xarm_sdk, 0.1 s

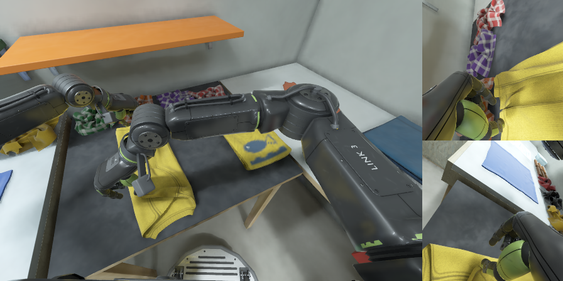R 266 217 75, -1 2 -100, -27 96 3, 14, tips 15 26 124, 15 66 125, 7 44 74, -10 40 66, -22 39 60. L 557 312 57, 16 21 -97, -78 63 0, 14, tips 15 -26 124, 15 -68 125, 6 -43 74, -10 -41 65, -21 -40 59. Base. Camera 100 4 472, 66 1 -75, 2 -100 0
right.set_servo_cartesian([265.6, 217.3, 75.0, 178.5, -0.3, -164.3])
right.set_gripper_position(121)
right.move_thumb(14.8, 26.4, 124.4)
right.move_index(15.1, 66.5, 125.0)
right.move_middle(6.6, 43.6, 74.5)
right.move_ring(-10.0, 40.4, 66.1)
right.move_little(-21.6, 39.0, 59.8)
left.set_servo_cartesian([556.5, 312.0, 56.7, 179.8, 15.2, -129.1])
left.set_gripper_position(125)
left.move_thumb(14.9, -26.4, 124.3)
left.move_index(15.1, -67.8, 125.3)
left.move_middle(6.3, -43.1, 73.9)
left.move_ring(-9.8, -40.7, 65.3)
left.move_little(-21.1, -39.5, 59.4)
base.move(0.0, 0.0, 0.0)

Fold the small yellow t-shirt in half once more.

right.set_servo_cartesian([268.0, 209.4, 76.3, 178.6, -0.4, -165.8])
right.set_gripper_position(119)
right.move_thumb(15.2, 26.5, 123.9)
right.move_index(14.8, 66.9, 125.0)
right.move_middle(6.5, 43.5, 74.5)
right.move_ring(-10.0, 40.5, 66.5)
right.move_little(-21.2, 39.6, 59.1)
left.set_servo_cartesian([546.9, 314.8, 59.0, 179.7, 14.0, -127.9])
left.set_gripper_position(127)
left.move_thumb(15.0, -26.4, 124.3)
left.move_index(14.7, -67.9, 125.4)
left.move_middle(6.2, -43.1, 74.0)
left.move_ring(-9.9, -41.0, 64.8)
left.move_little(-20.8, -39.6, 59.4)
